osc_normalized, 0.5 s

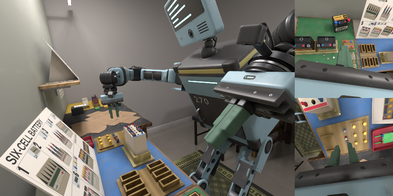R 531 -272 161, 0 0 -100, 100 1 0, 22. L 495 342 284, 69 -17 -70, -24 -97 0, 0. Base. Camera 674 485 408, -41 -88 -22, -89 44 -10

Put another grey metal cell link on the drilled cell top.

[0.042, -0.292, -0.561, 0.000, 0.000, 0.000, 0.60, 0.000, 0.000, 0.000, 0.000, 0.000, 0.000, 0.99, 0.000, 0.000, 0.000]
